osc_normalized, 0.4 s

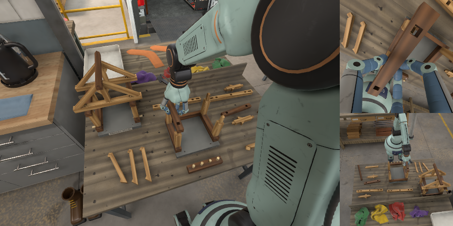R 419 48 1017, 0 5 -100, -1 -100 -5, 19, tips 0 -27 147, 8 9 142, -10 9 142. Base. Head -17 53. Camera 43 188 1526, 58 -18 -80, -30 -96 0

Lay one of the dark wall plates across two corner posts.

[-0.005, -0.007, -0.046, 0.012, -0.004, 0.027, 0.94, 0.000, 0.000, 0.000, 0.000, 0.000, 0.000, 0.000, 0.000, 0.000, 0.000, 0.000, 0.000, 0.000, 0.000]
